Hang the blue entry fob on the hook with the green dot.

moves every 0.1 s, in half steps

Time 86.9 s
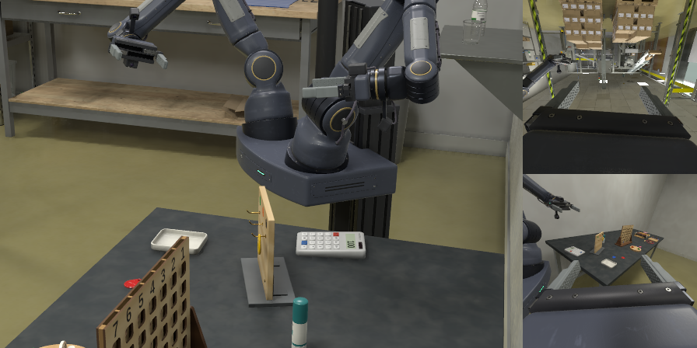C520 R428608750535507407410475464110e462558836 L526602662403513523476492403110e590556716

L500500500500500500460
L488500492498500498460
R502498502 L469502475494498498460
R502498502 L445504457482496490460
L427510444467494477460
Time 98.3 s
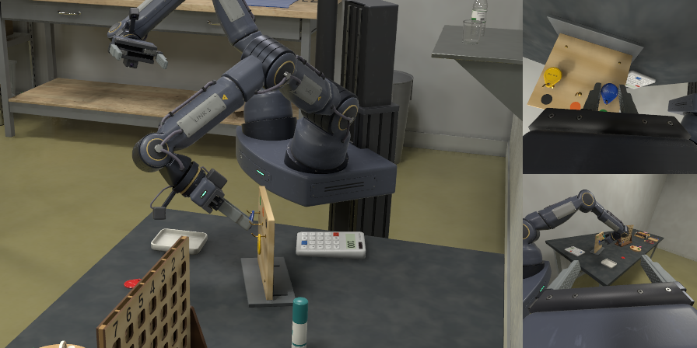C520 R428608750535507407410475464110e462558836 L496658612579562499485520597030e506587656

hold
hold
hold
L500498500
L488494500
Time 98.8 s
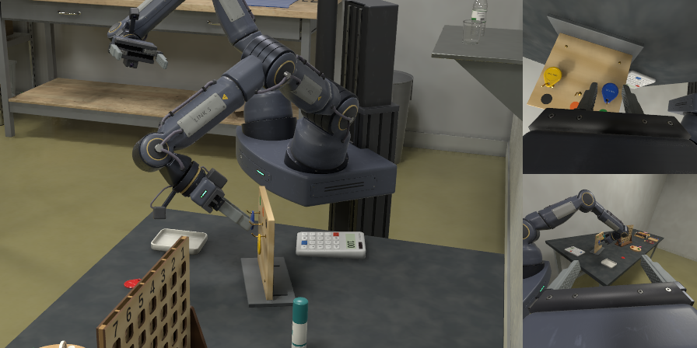C520 R428608750535507407410475464110e462558836 L497658612579562499485520597043e506587656

L474484499500502502500
L452468499496506508500
L438452496492510514540
L436440496490512516540
L442436495490512516540
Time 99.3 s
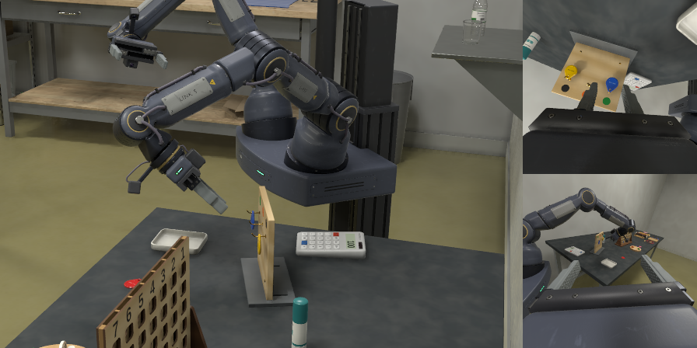C520 R428608750535507407410475464110e462558836 L483648611572568491490524597047e502586660

L454444495492510512540
L468458497494508508540
L486478500496504504540
L496490502498502502527
hold
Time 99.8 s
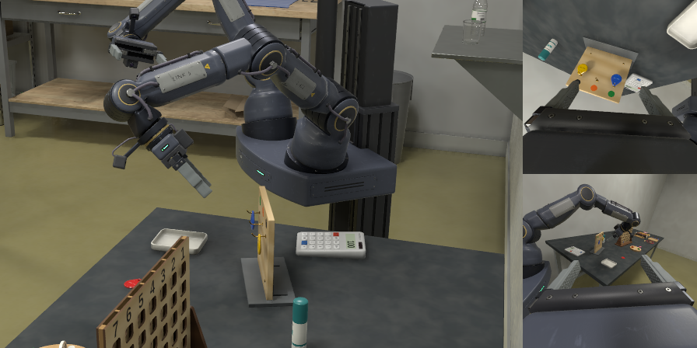C520 R428608750535507407410475464110e462557836 L477641611568572485493527596110e500583663

hold
hold
hold
hold
hold
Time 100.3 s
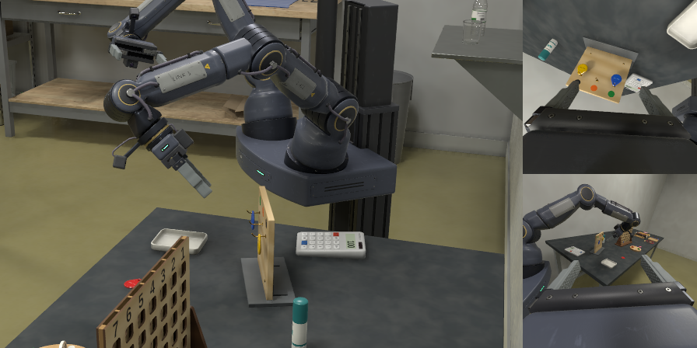C520 R428608750535507407410475464110e462557836 L477641611568572485493527596110e500583663

hold
hold
hold
hold
hold
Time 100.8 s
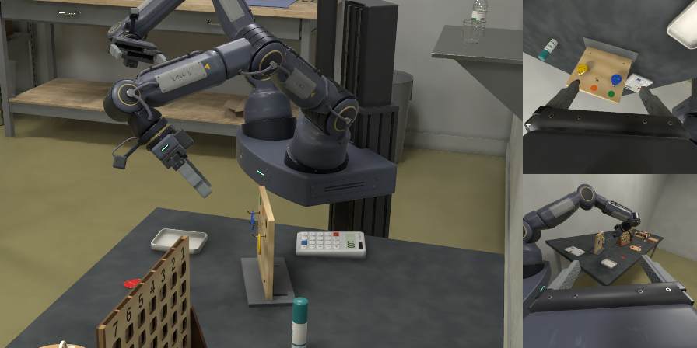C520 R428608750535507407410475464110e462557836 L477641611568572485493527596110e500583663

done
